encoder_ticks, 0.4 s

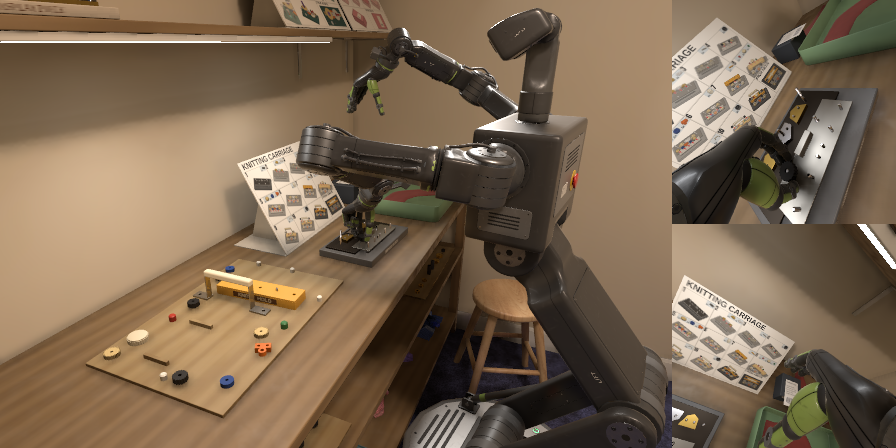R joints 112 36 -78 84 -102 92 -134, 562 -177 385, 0 0 -100, 100 0 0, 96, tips 15 -12 123, 21 106 124, 4 106 125, -13 107 122, -28 104 102. L joints 99 24 -118 114 47 -54 85, 448 10 53, -1 0 -100, -90 44 1, 28, tips 16 -25 125, 24 -68 125, 6 -69 125, -9 -41 60, -22 -40 55. Torso joints 383. Base. Camera -219 1031 574, 56 -74 -37, -80 -59 -1
3326,2459,1162,3004,885,3095,528,96,15,-12,123,21,106,124,4,106,125,-13,107,122,-28,104,102,3177,2319,700,3348,2578,1439,3017,28,16,-25,125,24,-68,125,6,-69,125,-9,-41,60,-22,-40,55,383,0,0,2048

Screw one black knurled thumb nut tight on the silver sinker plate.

3324,2460,1162,3006,884,3094,529,96,15,-12,123,21,106,124,4,106,125,-13,107,122,-28,104,102,3114,2161,782,3258,2692,1029,3478,29,15,-25,125,24,-68,125,6,-70,125,-10,-41,63,-22,-39,59,385,0,0,2048
